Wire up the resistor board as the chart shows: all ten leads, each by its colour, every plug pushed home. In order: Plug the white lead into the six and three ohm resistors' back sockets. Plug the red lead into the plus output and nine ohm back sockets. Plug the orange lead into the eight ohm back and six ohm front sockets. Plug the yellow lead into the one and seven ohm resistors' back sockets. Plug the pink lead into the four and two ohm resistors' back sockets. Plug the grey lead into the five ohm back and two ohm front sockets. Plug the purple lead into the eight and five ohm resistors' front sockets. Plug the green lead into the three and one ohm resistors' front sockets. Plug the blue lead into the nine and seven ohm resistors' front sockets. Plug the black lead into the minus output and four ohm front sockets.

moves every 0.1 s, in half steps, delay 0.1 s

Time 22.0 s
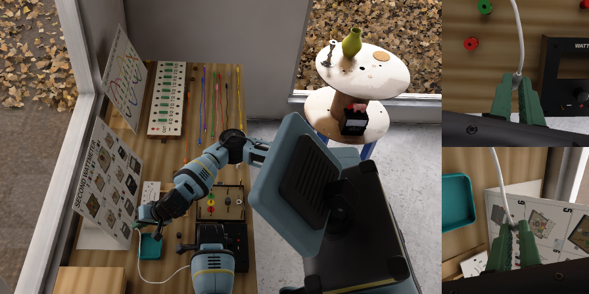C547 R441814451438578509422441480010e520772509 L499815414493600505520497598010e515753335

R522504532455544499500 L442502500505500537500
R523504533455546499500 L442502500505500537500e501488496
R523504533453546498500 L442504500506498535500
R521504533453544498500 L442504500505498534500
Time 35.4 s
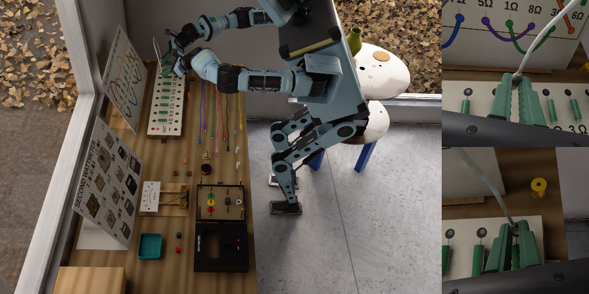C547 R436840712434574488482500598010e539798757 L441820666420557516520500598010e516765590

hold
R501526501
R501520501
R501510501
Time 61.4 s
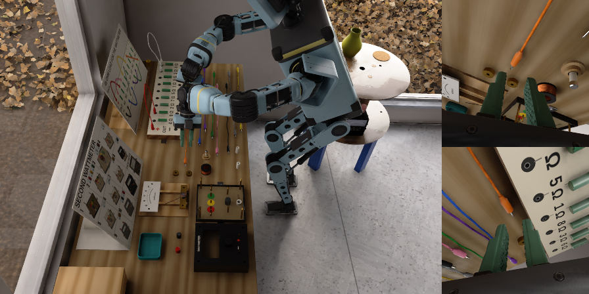C547 R473837660493586551402485512019e513778702 L475835563498586448599511513024e529755541

R506534492524484485500 L497542489479518481500
R501524499513492493500 L499528493489510491500
hold
L500500500500500500500
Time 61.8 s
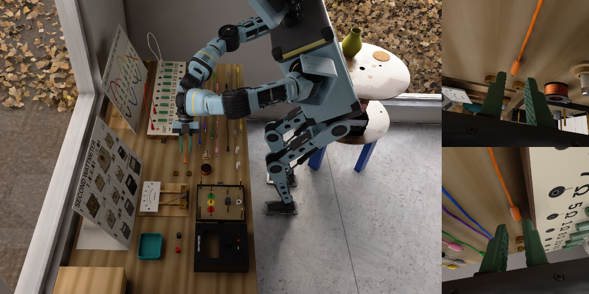C547 R474842658495578563400494500019e519782686 L475842561501578437600500501024e523760549

R500500500500500500500
L500500500
hold
L501502499
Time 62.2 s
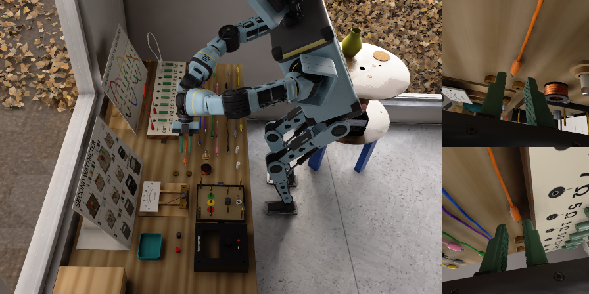C547 R474842658495578563400494500019e519782686 L475842561501578437600500501024e523760549

R500510506500498500500 L500512492
R500524514 L500524483
R498532518 L499532479
R498532518 L499532479500502500500e507530487
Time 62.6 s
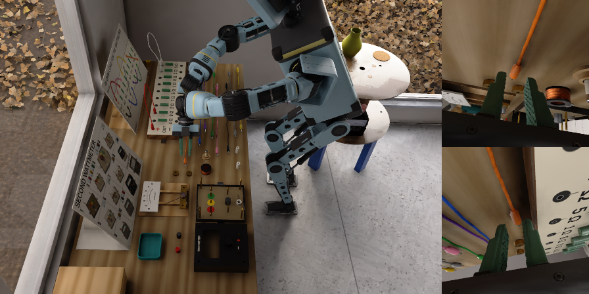C547 R474845660495578563400494499019e518783687 L475846558501578437600500501024e523762549

R498522513e501518513 L500524486e509528489
R498512507 L502514493
R500508503 L501506499
R500502500
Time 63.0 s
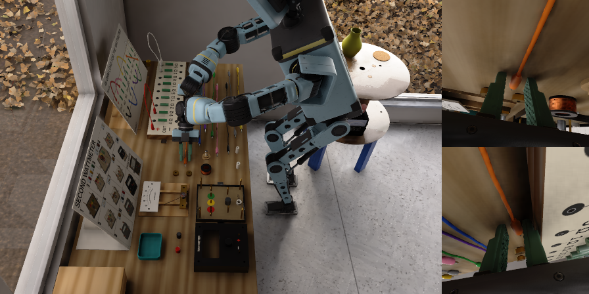C547 R474849662495578563400494499019e518786689 L475850556500578437600500500024e524766547

hold
hold
R500500500500500500481 L500502500500500500476
hold
hold
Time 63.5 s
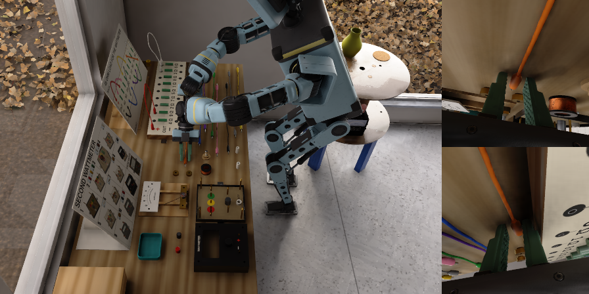C547 R474850662495578563400494499012e519786689 L475850556500578437600500500015e524766547

hold
R500496500 L500498500
R500468500 L500472500
R499434501499500501500 L500438503501498501500
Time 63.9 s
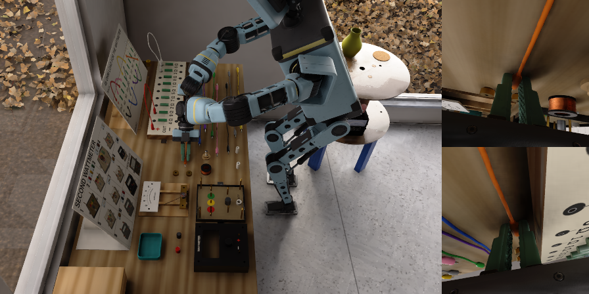C547 R474849662495577563400494499010e518786689 L475849556500578437600500500010e524766547

R500410514490506507500e469428555 L494412528508492506500
R502406534481514512500e464406587 L487406562518488513500
R500424555471522519500e469422618 L480426600528480520500
R501452568463528525500e482456642 L473454625533474526500
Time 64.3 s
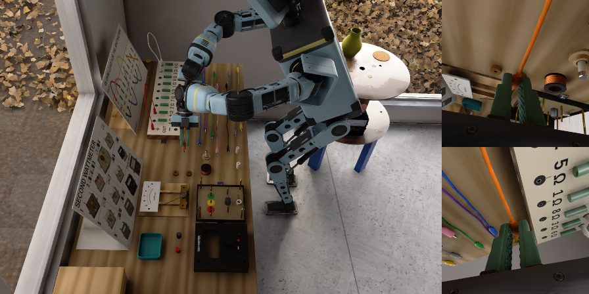C547 R474830667492583556401487506010e513773701 L473831565498583445600507507010e526758545

R500470575460532527500 L467474639539472529500
R498476576458532529500 L467482642542470529500
R497482575458532529500 L469488641542470529500e477502542
R496486576458532529500 L466492641540472531500
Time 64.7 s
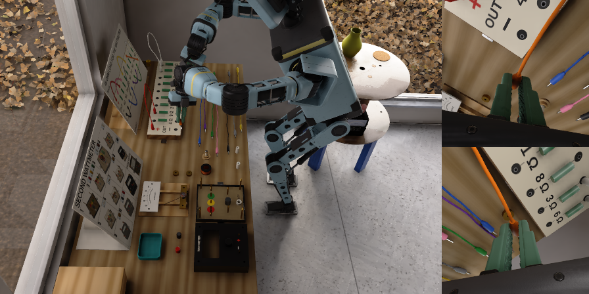C547 R474824683483593532410472534010e512766732 L467826595489595470592521533010e522757552

R493488576458532529500 L463494644542472532500
R493490576458532529500 L463498641542470532500
R493490576460532530500 L462498639542470532500
R494492578458532532500 L460500641542470532500
